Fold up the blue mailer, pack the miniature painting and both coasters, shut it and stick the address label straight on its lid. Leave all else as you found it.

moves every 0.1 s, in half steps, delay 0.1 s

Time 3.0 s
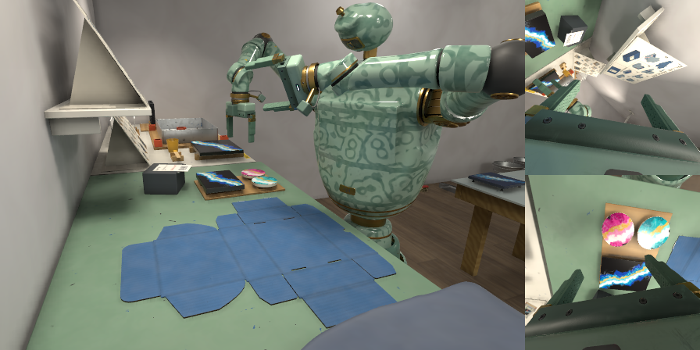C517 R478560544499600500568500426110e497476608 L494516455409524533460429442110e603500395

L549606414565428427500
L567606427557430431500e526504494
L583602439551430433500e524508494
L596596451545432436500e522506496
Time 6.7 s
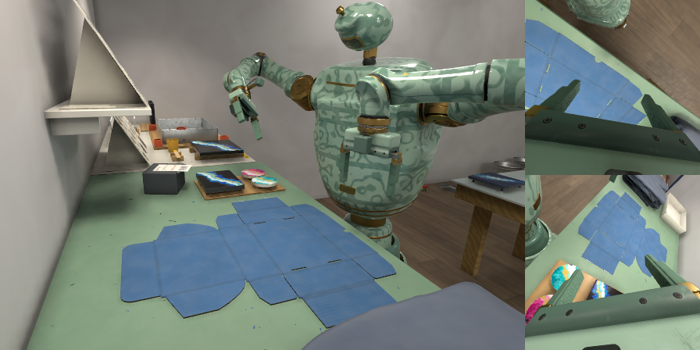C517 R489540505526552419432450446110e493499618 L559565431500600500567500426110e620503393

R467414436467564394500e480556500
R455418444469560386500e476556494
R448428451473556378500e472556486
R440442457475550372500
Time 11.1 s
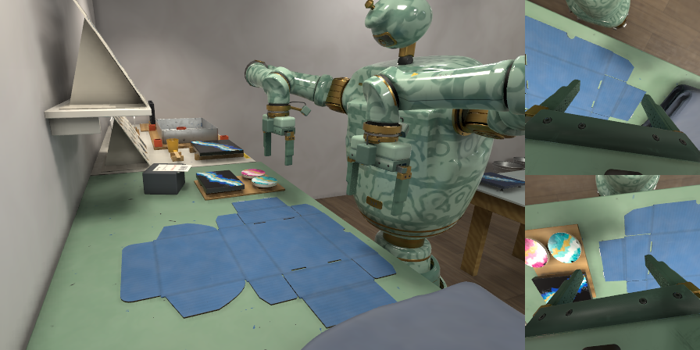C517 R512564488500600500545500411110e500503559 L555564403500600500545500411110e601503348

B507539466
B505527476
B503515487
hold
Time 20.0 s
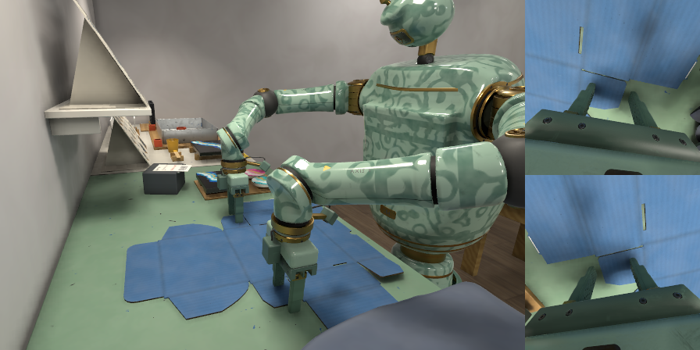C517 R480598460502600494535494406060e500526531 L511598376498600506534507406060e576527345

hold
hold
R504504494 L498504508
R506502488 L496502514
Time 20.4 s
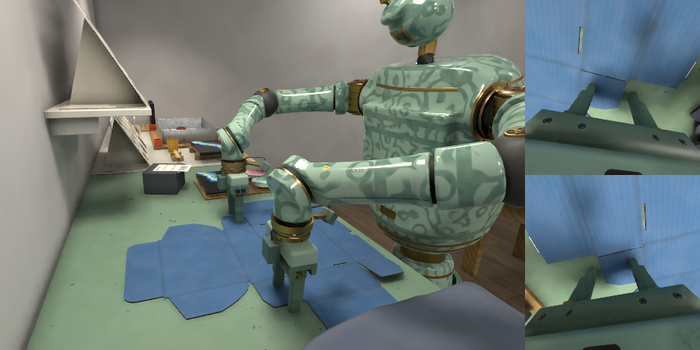C517 R481598460502600494535494406061e500526531 L511598376498600505534506406061e576527345

R508500482498500498500 L494500520
R506498484 L494498518
R504498490 L496498512
hold
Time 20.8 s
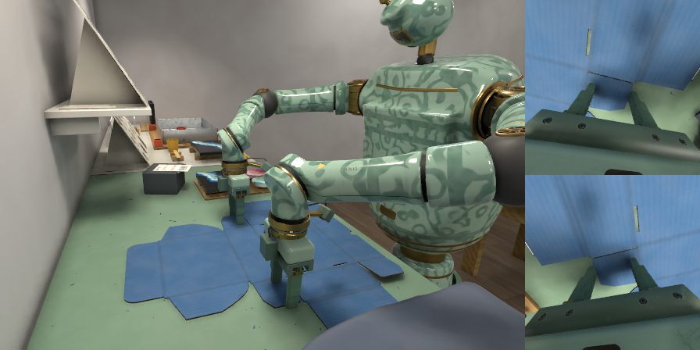C517 R481598458502600494534494406061e500526529 L510598379498600506534506406061e575527347

hold
R500496506 L496498518
R496494514 L492494528
R498484510 L492482526
R502472498 L496470516
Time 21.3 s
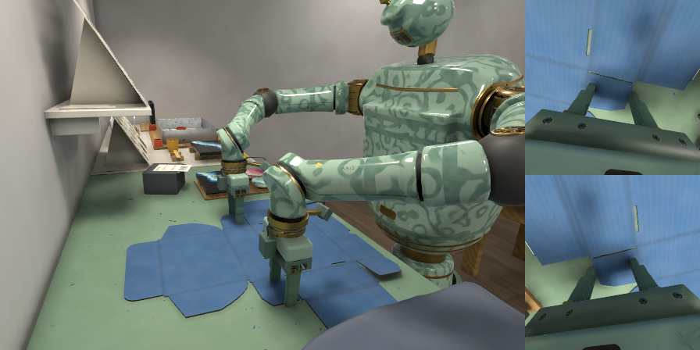C517 R480598460502600495534494406061e500526531 L509598381498600506534506406061e573526348

R506464488 L498466514
R508464486 L496466516
R510466482 L494466520
R508470484496500498500 L496470518504500502500
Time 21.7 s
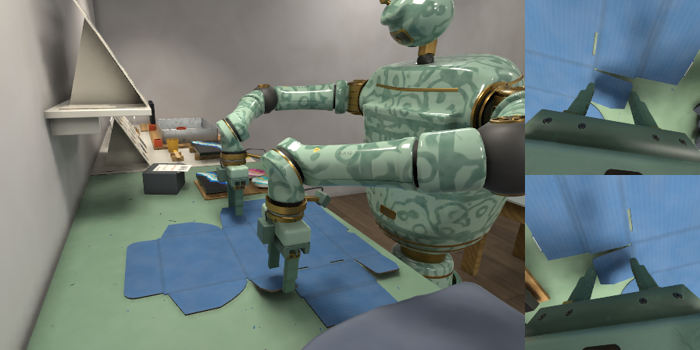C517 R481591459502600495534494406061e500522530 L508591383498600505534506406061e572522348

R498488508490500496500 L504488494510500504500
R488510532484500494500 L514512468516500506500
R488536532484500496500 L512536468516500506500
R496550518488500496500 L508550484512500504500
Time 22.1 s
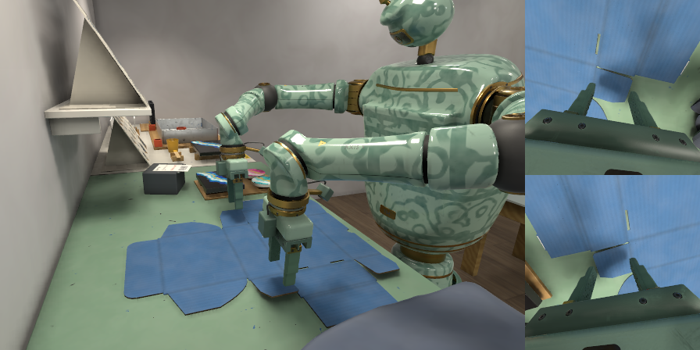C517 R480590462505599488534487407060e501525537 L510590380495599513534514407060e578526344

R500536506 L502536496
R500512502
hold
hold
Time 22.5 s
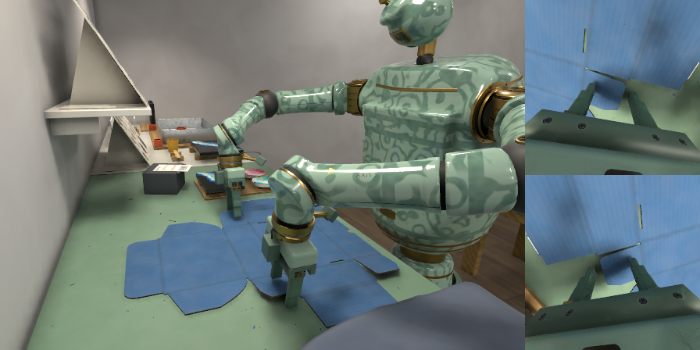C517 R479596463506598484534483407060e502528539 L510596379494598517534518408060e579529344

hold
hold
R506500486 L496500514
R512498474 L492498526
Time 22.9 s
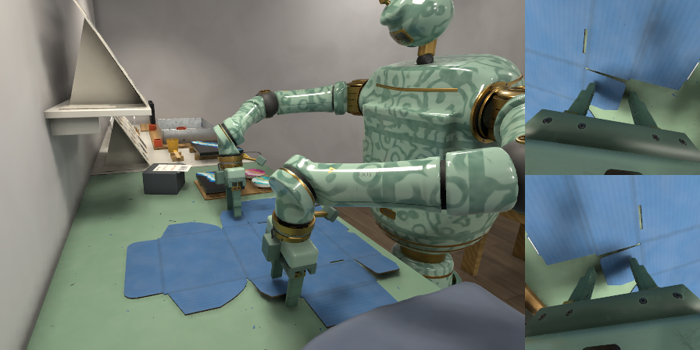C517 R479596463506599484534483407060e501528538 L510596379494598516534517408060e578529344

R510482476496500500500 L492482526502500502500
R508462482494500498500 L494464518506500504500
R512450476488500496500 L494452526512500504500
R514452468484500494500 L490452534516500506500
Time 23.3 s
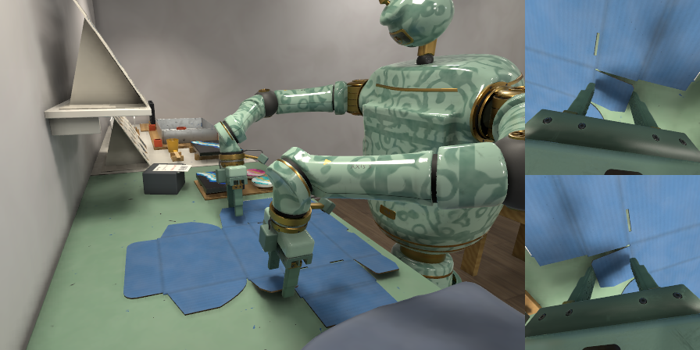C517 R481591459507598482534481408061e501525537 L508591383493598518534520408061e577526345

R516458460482500492500 L486458542518500506500
R516464454484500494500 L484464544516500506500
R518472452488500496500 L484470548514500504500
R519478450490500496500 L485480552510500504500
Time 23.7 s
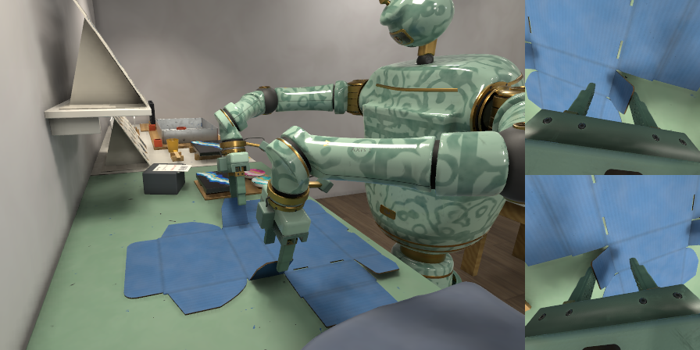C517 R484583450511595471533469411060e500524534 L505583392489595529533531411060e575525346

R519494450 L485496552
R519512450 L485510552
R518528456 L484526546
R514538462 L486536540e474514524
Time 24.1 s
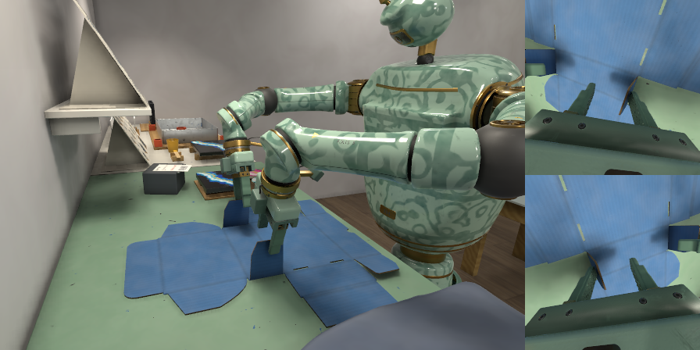C517 R488583439512594468532466412060e500526526 L502583403488594532532534412060e569527351

R510542474 L490540528
R508538482 L494540518
R506536490 L498538512
R502530498500500502500 L502530502500500500500
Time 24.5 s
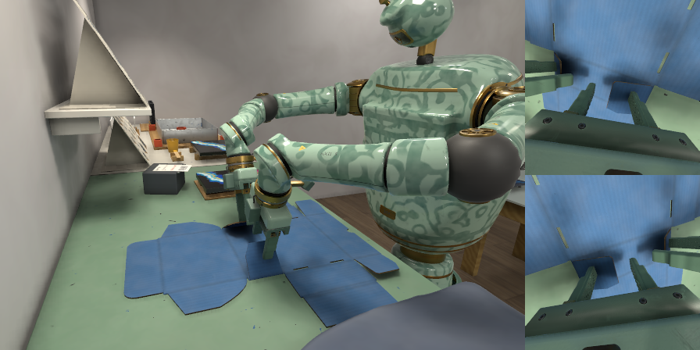C517 R490592434512594468532466412060e500531521 L499592408488594532532534412060e566531354

R490506528512500506500 L512506472488500496500
R483484558524500508500 L523484442476500492500
R487470574528500510500 L535470434472500490500
R505466578526500510500 L551468443474500490500
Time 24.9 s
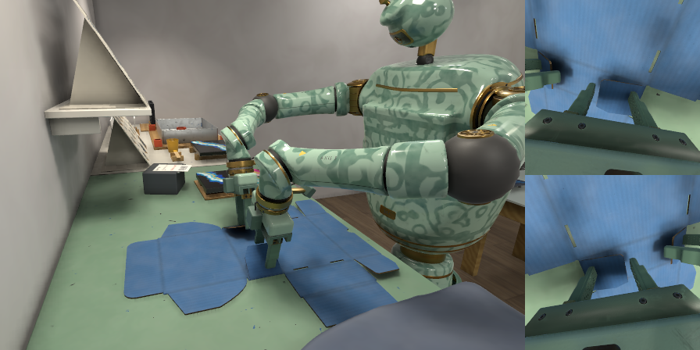C517 R488592441508597479533477408060e499526524 L503592401492597521533523409060e568526352

R537472574522500508500 L574472467478500492500
R567482565516500504500 L592482491484500494500
R581490563 L602490501
R583496563 L604496503500500498500
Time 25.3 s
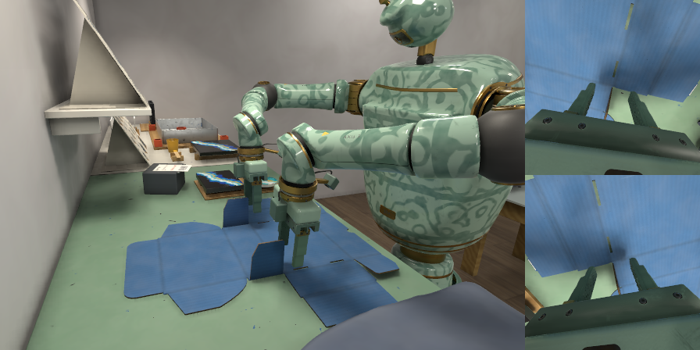C517 R497587456503600492534491406060e500519534 L519587395496600508534508406060e576519345

R583500563498500498500 L604498505504500500500
R583500563496500498500 L602500503506500500500
R583502563496500498500 L604502503
R583502563496500496500 L604502503504500500500
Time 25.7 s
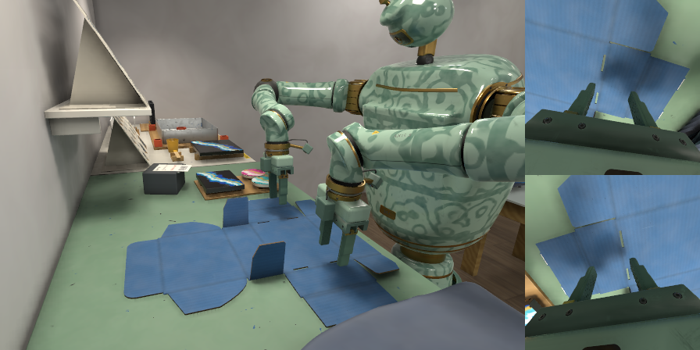C517 R514588470503599490534489407060e504519547 L541588396496599510534511407060e591519337

R579510559496500496500 L598508503506500500500
R571518553496500496500 L586518503508500500500
R544534534494498496500 L556536503508500502500
R518546514494500496500 L524546502506500502500
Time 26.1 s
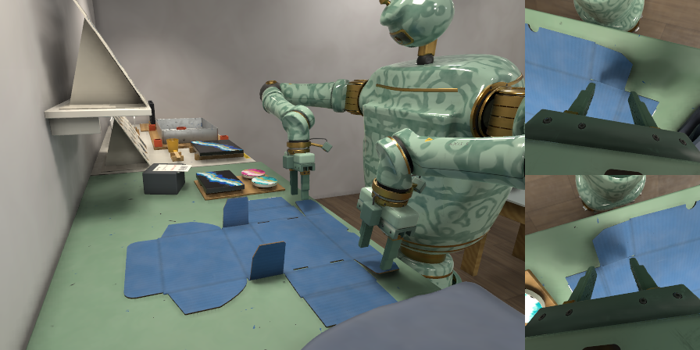C517 R529591481505599486534485407060e509523558 L560591397494599514534515407060e605523332

R504534504 L506532502
L500510500
hold
hold
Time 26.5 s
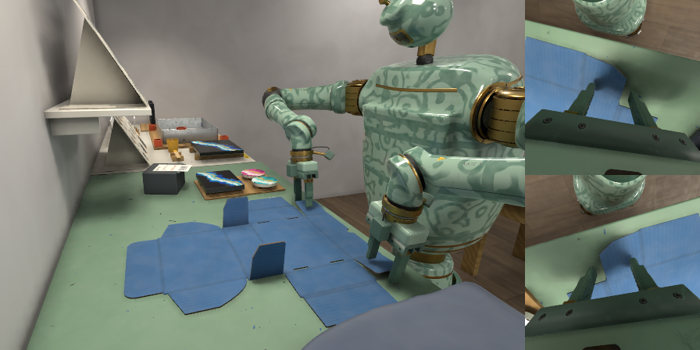C517 R530596482506598484533483407060e509526559 L561596397494599516534517408060e606526332

R506500486 L494500516
R512498472 L490498528
R510484474496500500500 L492482526504500502500
R506464482492500498500 L494464518508500502500
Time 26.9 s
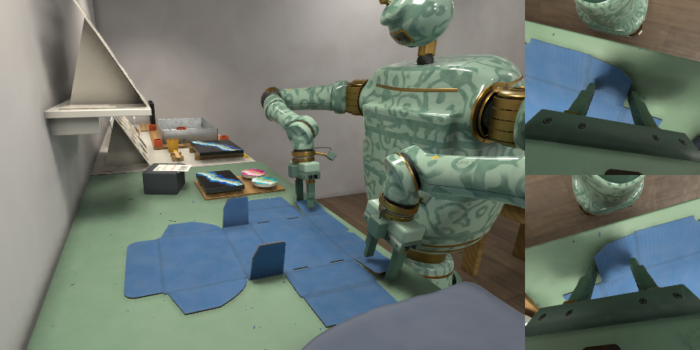C517 R531596478506598484533483407060e507526555 L560596401494599516534517408060e601526333

R510452480488500496500 L494454524512502504500
R512452470484500494500 L490452532516500506500
R514458462484500494500 L486458540518500506500
R516464456486500494500 L484464544516500506500
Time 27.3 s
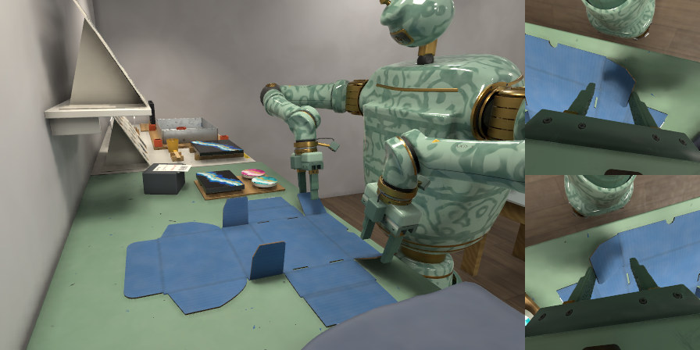C517 R533586473509597475533474409060e507522555 L558586406491597524533526409060e601522333

R520472452488500496500 L484472548512500504500
R519480450490500496500 L485480552510500504500e456492516
R519496450 L483496552
R518512452 L485512552
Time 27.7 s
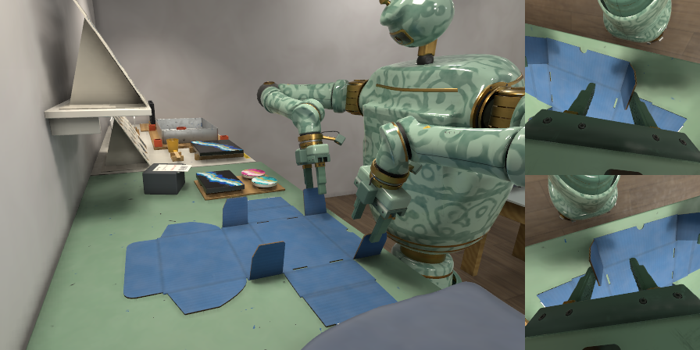C517 R537582462512594468532466411060e503522545 L554582417488594532532534412060e592521336

R518528456 L486526546
R516536462 L486536538
R512540472 L490540528
R508540482 L494538520
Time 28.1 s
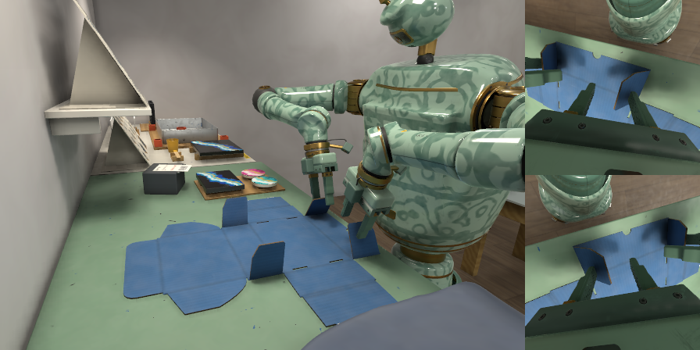C517 R541589453512594468532466412060e501527534 L551589425488594532532534412060e582526342

R504536490 L498536512
R500528500500500502500 L500530502498500500500
R488504532512500506500 L512504470488500496500
R475480562526500510500 L519478436476500490500
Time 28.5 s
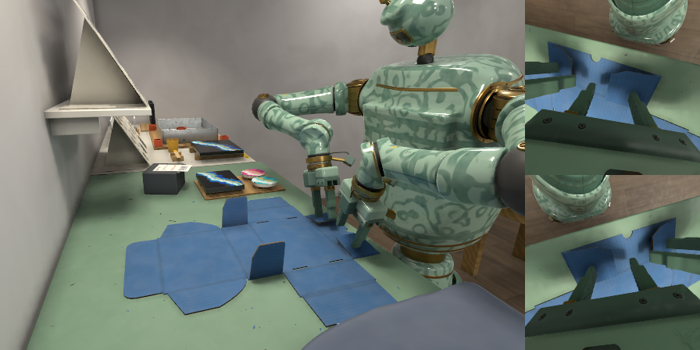C517 R541594453511594469532467411059e501530533 L550594426489595530532532411059e581529343

R455468566530500510500 L507468418470500490500
R437468555528500510540 L485470416470500490540
R416476541522498508500 L459478414476502492500
R404486535516494506500 L447486413484504494500
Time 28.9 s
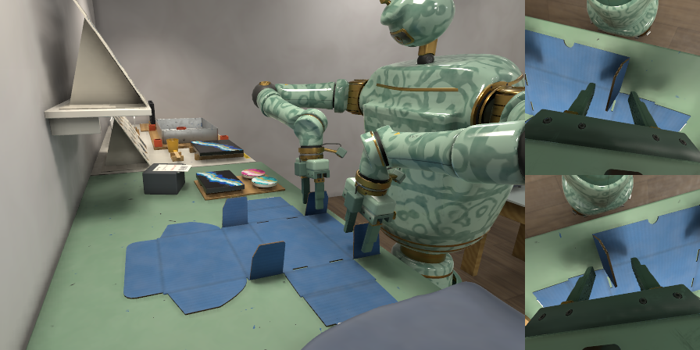C517 R530589465504599488534488407095e501518538 L550589410495599511534512407086e584518340

R408496549510490504500 L459496402490510496500
R419504569504488502500 L479504392494514498500
R425510581502486502500 L493510388496514500500
R431516577502486502500 L495516396496512500500
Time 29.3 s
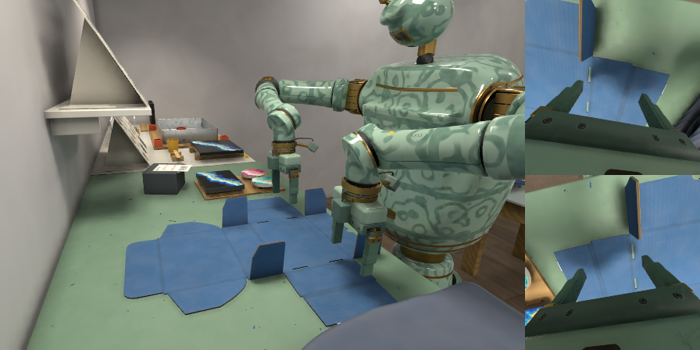C517 R510588477503600494541494409100e506518553 L543588388499600506526506404100e595518335

R451532554502490502500 L495532426496510500500
R472546530 L498546462
R490542510502498502500 L500542486
R498530502 L502530496
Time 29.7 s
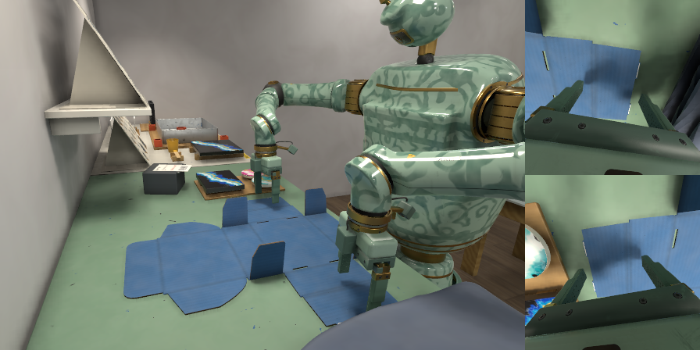C517 R501596488503600496547495412100e509523559 L542596375499600505521505402100e600523333

R502514500 L502514500
L500504502
hold
hold
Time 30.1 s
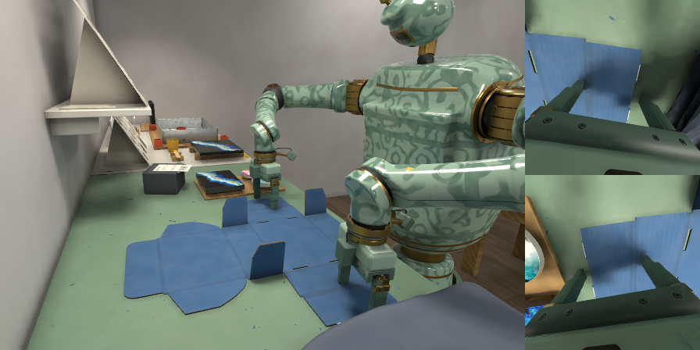C517 R501598488502600497547496412100e509524558 L542598374499600503521503402100e600523334

R504502494 L498502506
R506500490 L496500512
R506498486 L494498516
R506498486 L496498516
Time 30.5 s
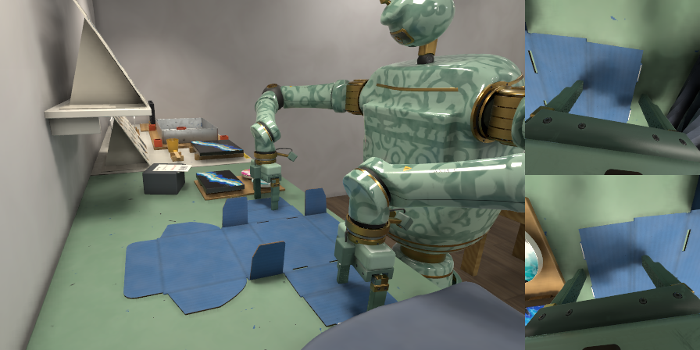C517 R502598486502600497547497412100e508524557 L542598376499600503521503402100e598523334

L498498510
hold
hold
R502498498 L500498504
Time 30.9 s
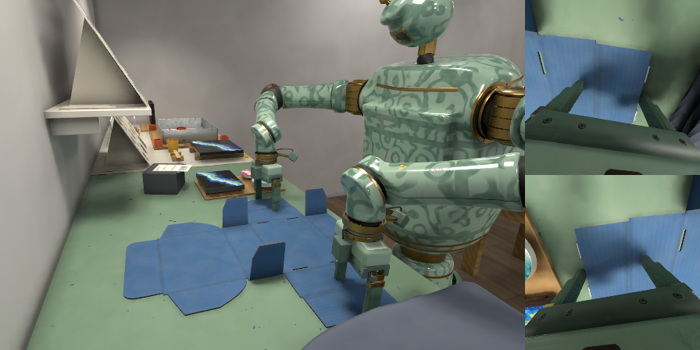C517 R502598485502600497547496412100e508524556 L541598377499600504521504402100e598523334

R502498496
hold
hold
hold
R502496498492500514500 L500496504498502516500
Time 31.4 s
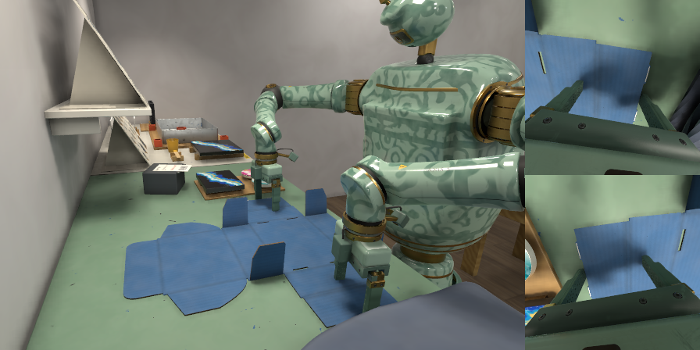C517 R502598485502600497547496412101e508524556 L541598377499600504521504402100e597523334

R502492498484500528500 L500490504496502530500
R504486498480500534500 L502486504494500538500
R504486498478500536500 L500486506492500542500
R502488498480498536500 L498486506492500542500
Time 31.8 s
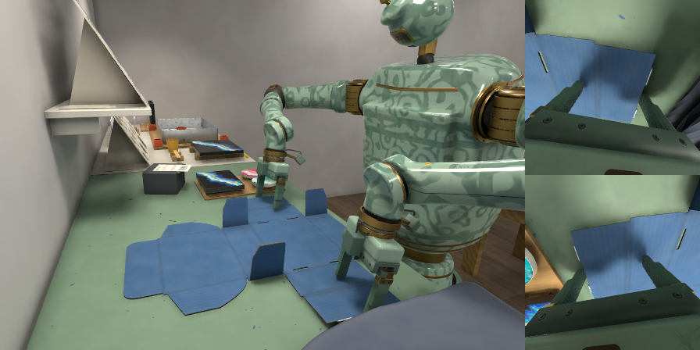C517 R502596485479597485548496412101e512525563 L541597377474597498520503402100e607525332

R502488496482500532500 L498486506494500538500
R498488494488512520500 L496488504498488524500
R492492490494524508500 L490492502500476508500
R488496490498528502500 L484496502500472502500
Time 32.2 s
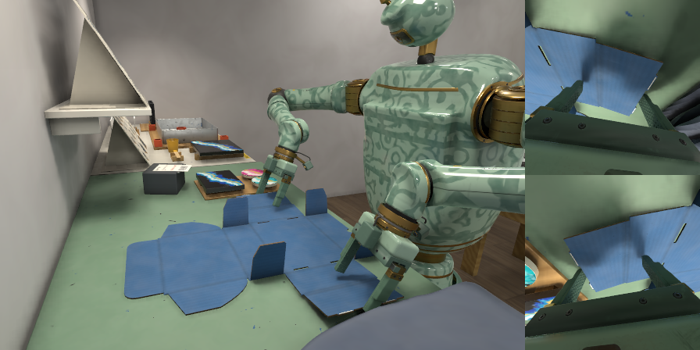C517 R501594484462591481538497407100e513528565 L540594377459591490531503405100e611527331

R490496490500528500500e478494468 L484494502500472502500
R496484492498518500500e486488478 L492484504502482502500
R502472492e494484492 L496472508
R506468490 L498466510
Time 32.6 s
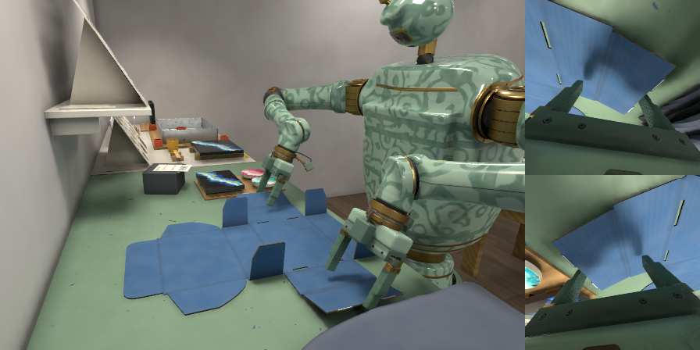C517 R500591483460590485528496404101e510526561 L538591377460590486541504409100e606527332

R506464488 L498464514e492478500
R506460482 L496462518502502500500e488476500
R510458478496498498500 L492460522504502502500e486480502
R512458472494496498500 L490458530506502502500e480480504
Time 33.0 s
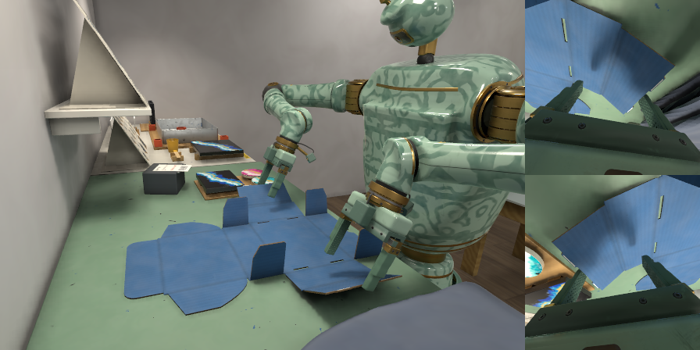C517 R502582479461591484528495404100e509521558 L537583381459590487540505408100e604522332

R514458464492496498500 L488458538508504502500
R518460458492496498500 L488458544508504504500
R520462456492496498500 L486462546508504504500
R520464454490496498500 L484464548508504504500
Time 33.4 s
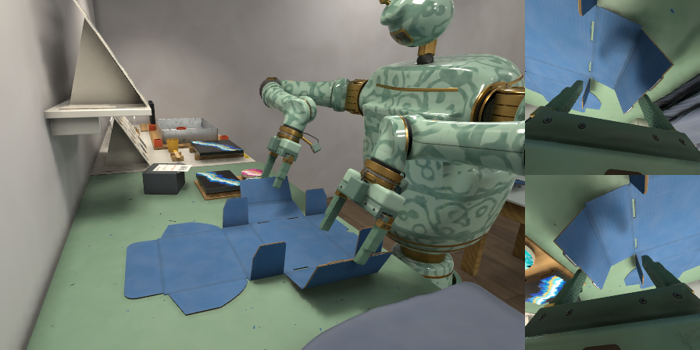C517 R505574471462590478531490405100e506517553 L534574390457590493537511408100e598518334

R520468452492496498500 L485468550508504504500
R519470450492498498500 L485470552506504504500
R519474448494498498500 L485474552506502502500
R519478446 L483478554
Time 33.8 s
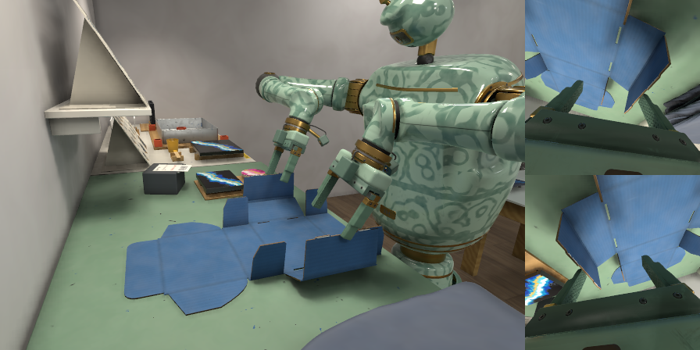C517 R509569461464590474532485406100e503512543 L531569399456590497535515408100e589514338

R516484456 L486484546
R498500510 L504500490
R477516570 L523516432
R467534594500500500500 L533534406498500500500
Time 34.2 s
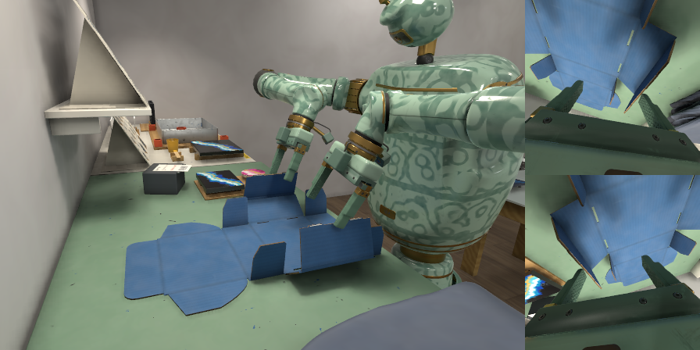C517 R508569463464589473532485407100e503513546 L532569397456590498535515408100e591515337

R467544592506502500500 L533544408496498496500
R469536580512504490500 L525536418498496484500
R475510560516504476500 L519510436502496474500
R488462520514502468500 L504464478508498468500
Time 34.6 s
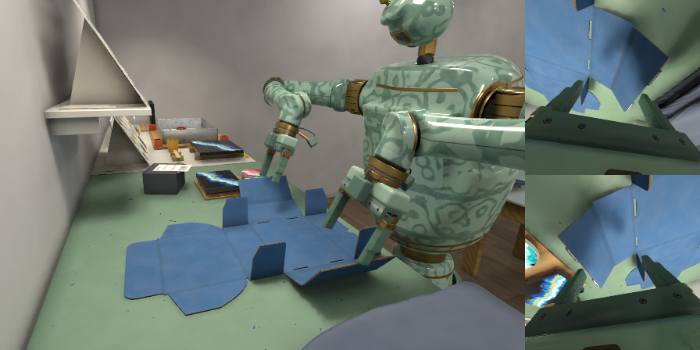C517 R501574480474595482529490405100e511517562 L538574380468595498539511409100e607518332

R504428484512500468500 L492430512510498468500
R508442478508500480500 L492442520508500478500
R504476490 L498476510
hold
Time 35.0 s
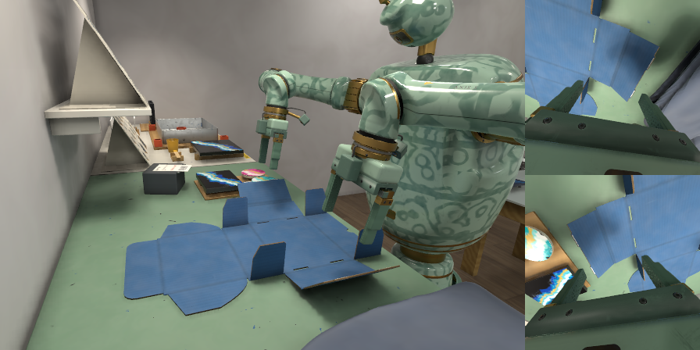C517 R502565477486598486528490404100e509510557 L536565383480598503540511409100e601511334

hold
R512510476502498498510 L512504516496526498510
R521518450504498494500 L524508532494554496500
R523522438506498494500 L530512538492564496500
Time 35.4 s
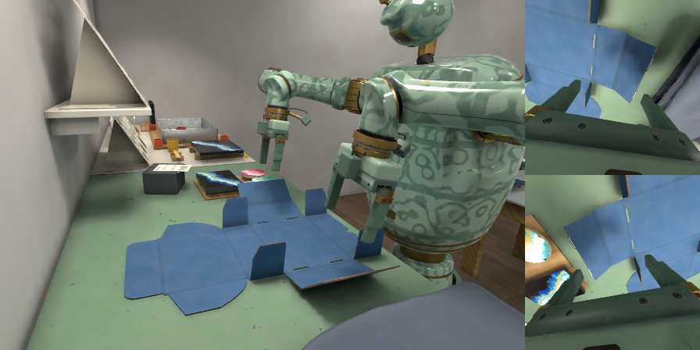C517 R504567472488598487528491405110e506509551 L539566386482598504522508403110e600512334

R523522438506496496500 L530512538492564494500
R525522440506496496500 L530510538492566494500
R525522440504498494500 L530508538494564494500
R525522440504496494500 L530510538494564494500
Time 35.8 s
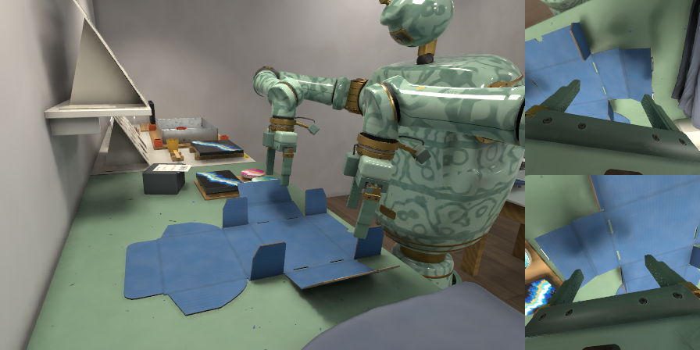C517 R510572457493599492530495405110e501509534 L546568395489599506469502405110e596513335

R523522440506496494500 L530510540492564494500
R523522440506496496500 L530510538492564494500
R523520440504496496500 L530510538494564494500
R525520440504496494500 L530510538494564496500
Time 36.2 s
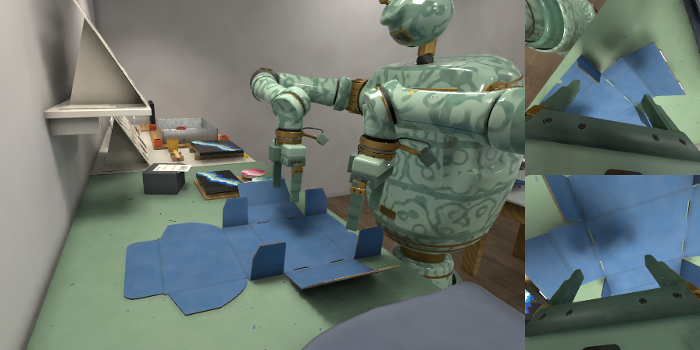C517 R514577445496600496533498406110e500511517 L551570402495600504432500426110e589515338

R525524442504498494500 L530512540494564496500
R521534446504498496500 L526524536494556496500
R518546456504498498500 L522538530494546496500
R512556474502498498500 L512552516496528496500
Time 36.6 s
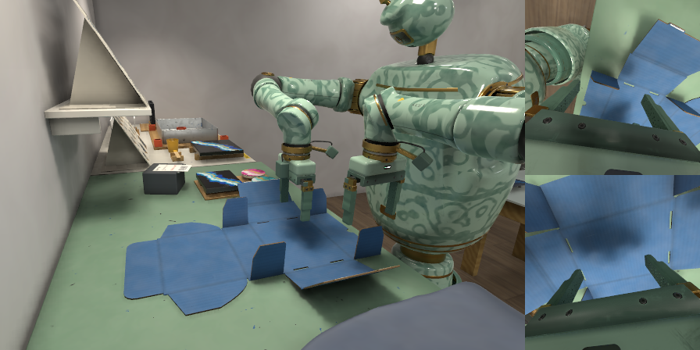C517 R519584434500600500534500406110e501515503 L557576410499600500408499461110e581519342

R506562490 L504562506500510498500
R500558498 L500558502
R500550502 L500546500
R500536502 L500528500500500502500
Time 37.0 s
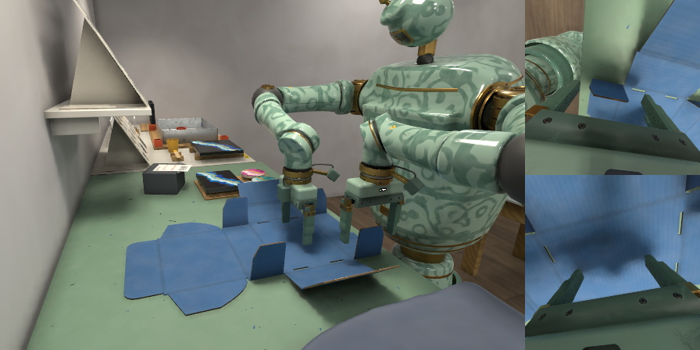C517 R519598433500600500535500406110e502524500 L557589410500600500406500465110e580528343

R502524502 L502514500
R502514500
L500502500
hold
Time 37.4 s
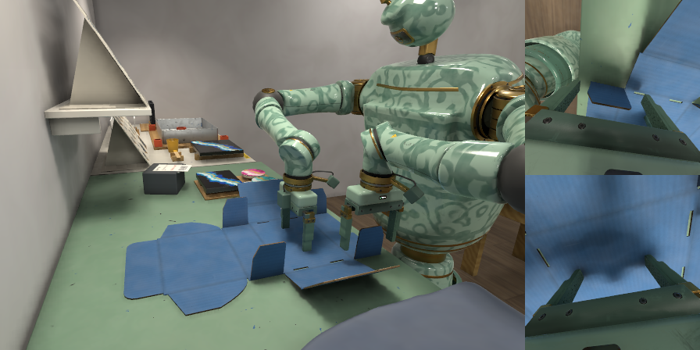C517 R519598432499600500535500406110e502525500 L557590410500600500406500466110e581530343

L498500500
hold
hold
L498498498
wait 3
L488500498
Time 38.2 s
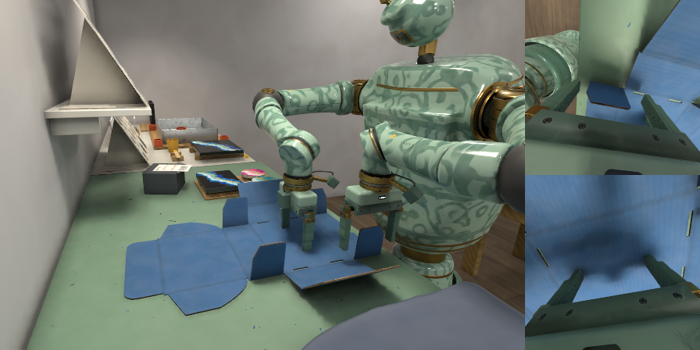C517 R519598432499600500535500406110e502525500 L557590410500600500406500465110e581530343

L476498496
L474492496
L480486496498500502500
L482480494498500506500
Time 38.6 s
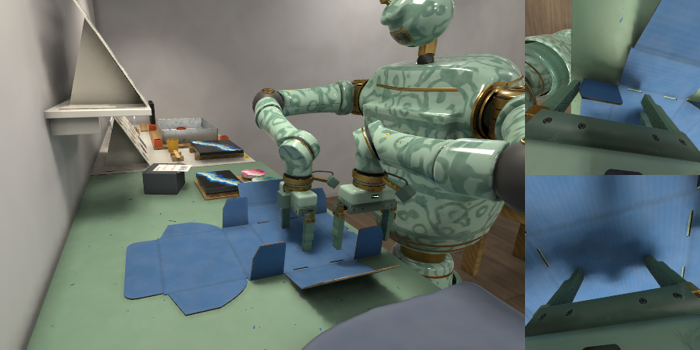C517 R519598432499600500535500406110e502525500 L552588410499600499406499466110e579528343

L482476492498500508500
L478472492496500510500
R502514502 L474470490496500510500
L468470488496500512500
